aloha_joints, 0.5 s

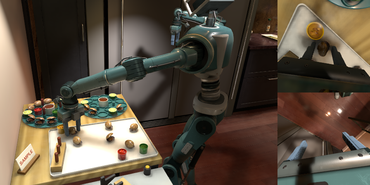R joints 42 97 -28 114 -79 101 -159, 324 -451 258, 0 0 -100, 0 100 0, 110. L joints 86 60 -116 52 -73 66 -30, 483 564 21, -1 1 -100, -32 -95 0, 50. Torso joints 454. Base. Camera -159 1307 671, 36 -83 -42, -91 -41 4
[1.492, 1.054, -2.018, 0.911, -1.276, 1.149, -0.520, 0.45, 0.735, 1.700, -0.481, 1.992, -1.375, 1.765, -2.775, 1.00, 0.454, 0.000, 0.000, 0.000]

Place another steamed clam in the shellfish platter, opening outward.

[1.492, 1.054, -2.018, 0.911, -1.276, 1.150, -0.520, 0.29, 0.735, 1.700, -0.481, 1.992, -1.375, 1.765, -2.775, 1.00, 0.454, 0.000, 0.000, 0.000]
